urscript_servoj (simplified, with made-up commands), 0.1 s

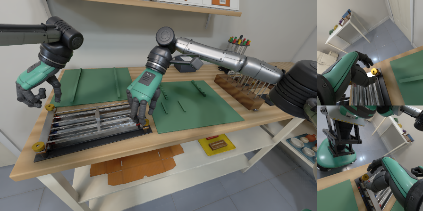R joints 112 48 -91 92 131 -88 -81, 484 -137 898, 0 0 -100, -58 81 0, 33, tips 15 23 124, 24 71 125, 6 71 125, -10 41 65, -22 39 60. L joints 123 6 -117 52 94 -110 136, 636 143 896, 0 0 -100, 16 -99 0, 34, tips 15 -22 124, 24 -71 125, 6 -71 125, -10 -40 66, -21 -40 59. Torso joints 140. Base. Head -22 25. Camera 203 -35 1186, 70 -35 -63, -37 -92 10
right: servoj([1.9594, 0.8382, -1.5925, 1.6079, 2.2877, -1.5367, -1.4135])
right: rq_move(166)
right: set_thumb([0.015, 0.023, 0.124])
right: set_index([0.024, 0.071, 0.125])
right: set_middle([0.006, 0.071, 0.125])
right: set_ring([-0.010, 0.041, 0.065])
right: set_little([-0.022, 0.039, 0.060])
left: servoj([2.1481, 0.1049, -2.0483, 0.9061, 1.6491, -1.9165, 2.3730])
left: rq_move(166)
left: set_thumb([0.015, -0.022, 0.124])
left: set_index([0.024, -0.071, 0.125])
left: set_middle([0.006, -0.071, 0.125])
left: set_ring([-0.010, -0.040, 0.066])
left: set_little([-0.021, -0.040, 0.059])
set_torso([0.140])
set_base([0.000, 0.000, 0.0000])
set_head([-0.3920, 0.4363])

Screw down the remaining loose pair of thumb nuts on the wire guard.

right: set_little([-0.021, 0.040, 0.059])
left: servoj([2.1425, 0.0939, -2.0515, 0.8845, 1.6462, -1.9217, 2.3683])
left: rq_move(167)
left: set_thumb([0.015, -0.023, 0.124])
left: set_middle([0.006, -0.070, 0.125])
set_base([0.000, 0.000, -0.0004])
set_head([-0.3895, 0.4347])
